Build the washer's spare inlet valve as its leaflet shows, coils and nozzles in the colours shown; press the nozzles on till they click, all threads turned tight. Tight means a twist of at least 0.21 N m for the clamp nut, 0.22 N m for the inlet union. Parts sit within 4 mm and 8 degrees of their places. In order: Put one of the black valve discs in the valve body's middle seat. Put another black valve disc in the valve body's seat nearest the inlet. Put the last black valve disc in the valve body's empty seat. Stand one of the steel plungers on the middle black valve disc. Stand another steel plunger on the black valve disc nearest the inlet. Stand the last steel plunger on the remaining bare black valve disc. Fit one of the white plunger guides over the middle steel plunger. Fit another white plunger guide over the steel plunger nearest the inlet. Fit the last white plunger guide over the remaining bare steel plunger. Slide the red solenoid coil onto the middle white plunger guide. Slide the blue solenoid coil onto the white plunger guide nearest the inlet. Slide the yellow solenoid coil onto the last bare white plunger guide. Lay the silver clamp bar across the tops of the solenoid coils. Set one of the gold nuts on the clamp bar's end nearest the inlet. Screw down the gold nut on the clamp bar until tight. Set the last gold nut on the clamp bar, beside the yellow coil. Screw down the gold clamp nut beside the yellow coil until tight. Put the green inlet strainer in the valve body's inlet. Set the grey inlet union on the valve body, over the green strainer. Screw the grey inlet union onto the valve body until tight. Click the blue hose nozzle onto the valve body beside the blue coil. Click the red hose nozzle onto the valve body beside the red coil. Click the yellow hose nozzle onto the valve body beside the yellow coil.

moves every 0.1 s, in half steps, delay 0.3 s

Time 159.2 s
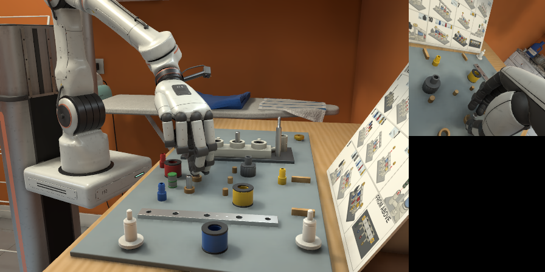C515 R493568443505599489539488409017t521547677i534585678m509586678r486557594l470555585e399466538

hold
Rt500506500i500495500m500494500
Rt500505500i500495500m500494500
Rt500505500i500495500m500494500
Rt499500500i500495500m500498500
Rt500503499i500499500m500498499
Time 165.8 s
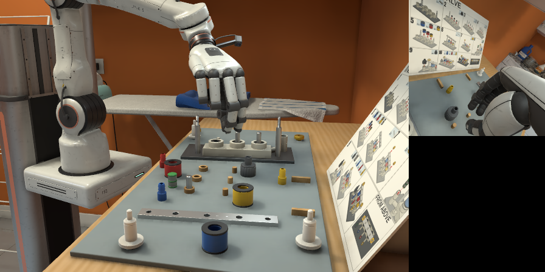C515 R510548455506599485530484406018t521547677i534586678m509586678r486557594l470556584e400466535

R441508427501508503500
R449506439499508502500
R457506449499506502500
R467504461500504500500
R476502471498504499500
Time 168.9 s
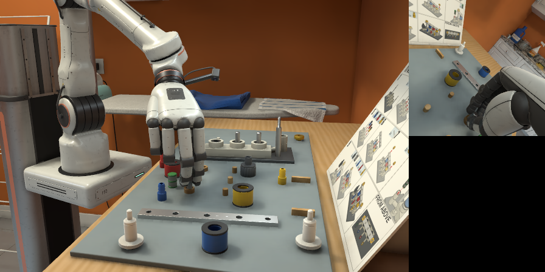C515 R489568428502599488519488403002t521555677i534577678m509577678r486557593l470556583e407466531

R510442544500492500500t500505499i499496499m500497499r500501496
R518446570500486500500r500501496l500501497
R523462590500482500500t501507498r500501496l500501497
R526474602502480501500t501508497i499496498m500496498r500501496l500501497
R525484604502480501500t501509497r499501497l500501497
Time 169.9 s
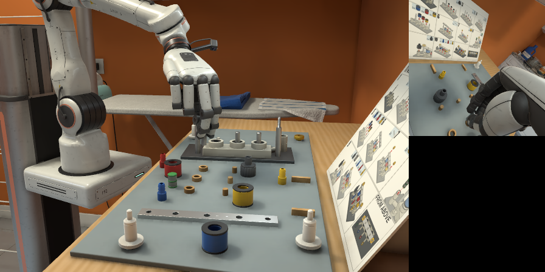C515 R498550458505599487538486409000t522556676i534578678m509577677r486558581l469559573e388468542

R518512570504488500500
R511520547
R506524525504496500500
R502518510
hold
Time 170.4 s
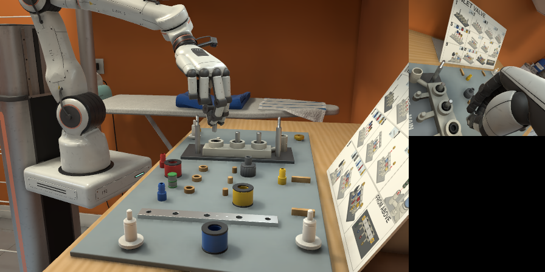C515 R505550482506599488551486415000t522556676i534578678m509577677r486561580l469560572e381469539

hold
hold
R497504501497500497500
R496510505492500494500
R495512506490500493500
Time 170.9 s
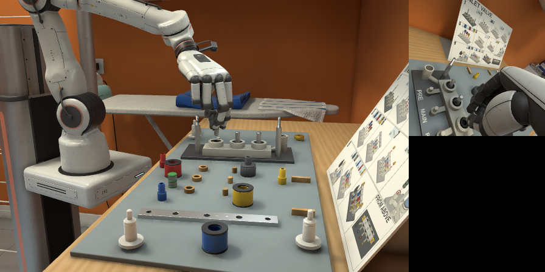C515 R506553485506599490552488416000t522556676i534578678m509577677r486561579l469560572e381469538

R495512506492498494500
R497514503495500496500
R497516501
R500518500500500500500
R501514498
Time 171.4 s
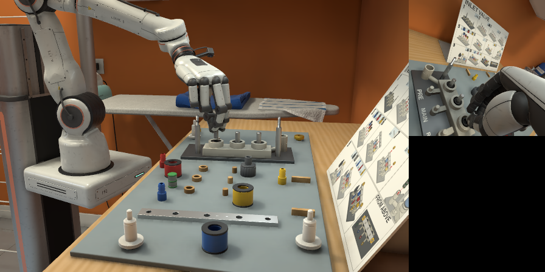C515 R505556486511598484552480417000t522556676i534578678m509577677r486561579l469560572e378470538

R498508499
hold
hold
hold
Rt500507498i499497499m499497499r500500501l501499501
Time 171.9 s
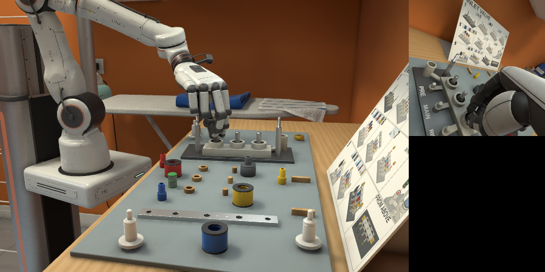C515 R505559486512598483552479417000t522556676i534578678m509577677r486561579l469560572e379470537

Rt500501499i499500500m499501500r500499502l501499502
Rt500496500i500504500m500505500r500498507l501498506
Rt500494500i500505500m500506500r500497508l501498507
Rt500493501i500505500m501506501
Rt500496500r500500503l500499503
Rt500499500i500501500m500501500r500500503l500500502
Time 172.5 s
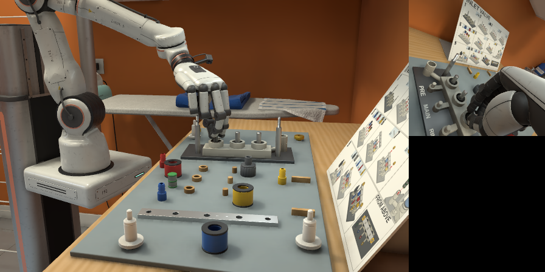C515 R505559486512598483552479417003t522555676i534579678m509578677r486560582l469558575e379470537

Rr500500503l500500502
Rr500500503l500500502
Rr500500503l500500502
Rr500499502
R500490500t500494500i500506500m500506500r500499502l501499501
R500470500l501499501
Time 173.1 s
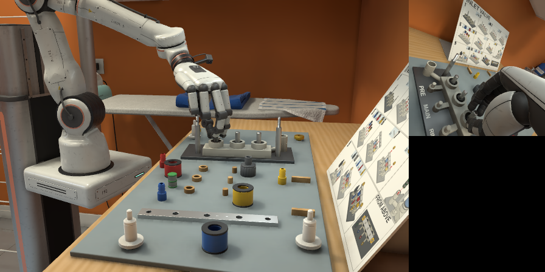C515 R505559486512598483552479417014t522549676i534584678m509584678r486558592l469557582e379470537

R496452509502502501500l501499501
R487442527504506502500
R480450553505512504500m500501500
R473470573508516506500
R469494587512518508500
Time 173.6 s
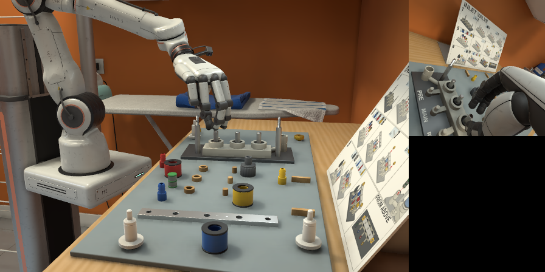C515 R504552488511598483551480416025t521544676i534590678m509590678r486557594l470555584e377470537

R467506591512518508500
R468512589512518508500
R468512584512518508500
R470512574512514508500
R475510563510510507500
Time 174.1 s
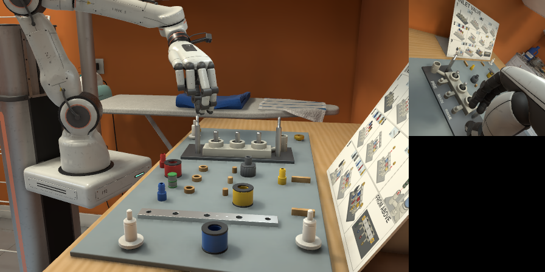C515 R496547510506599488537487408026t521543676i534590678m509590678r486557594l470555584e374471529

R481508551508508506500
R485506537507506503500
R489504524
hold
hold
